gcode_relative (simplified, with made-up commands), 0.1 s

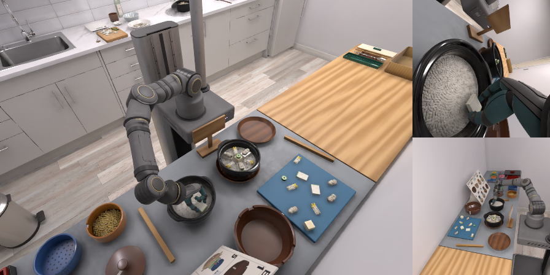R 467 -250 65, 41 9 -91, -21 98 1, 14, tips 13 21 105, 13 57 105, 5 37 59. Base. Camera 748 -409 727, -56 40 -72, 62 79 -5

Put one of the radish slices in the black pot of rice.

G91 G1 X-0.2 Y0.2 Z-0.8 A0.0 B0.0 C0.0 S0.0
